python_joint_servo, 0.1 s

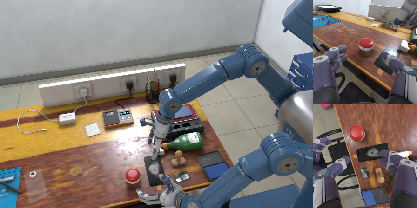R joints 142 -7 76 9 -47 103, 684 -160 155, 30 5 -95, -21 -97 -12, 72, tips 0 -45 145, 12 44 146, -12 44 147. L joints 121 -13 80 117 -52 -50, 727 -47 88, 53 -78 -32, -83 -56 0, 86, tips 0 52 146, 12 -51 147, -12 -50 147. Torso joints 559. Camera 864 622 1061, -19 -74 -64, -97 25 -1
right.servo_j([2.478, -0.126, 1.333, 0.164, -0.817, 1.803])
right.gripper.move(0.072)
right.move_thumb(0.000, -0.045, 0.145)
right.move_index(0.012, 0.044, 0.146)
right.move_middle(-0.012, 0.044, 0.147)
left.servo_j([2.108, -0.219, 1.391, 2.043, -0.907, -0.868])
left.gripper.move(0.086)
left.move_thumb(0.000, 0.052, 0.146)
left.move_index(0.012, -0.051, 0.147)
left.move_middle(-0.012, -0.050, 0.147)
torso.move(0.559)

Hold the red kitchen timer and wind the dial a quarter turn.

finish()
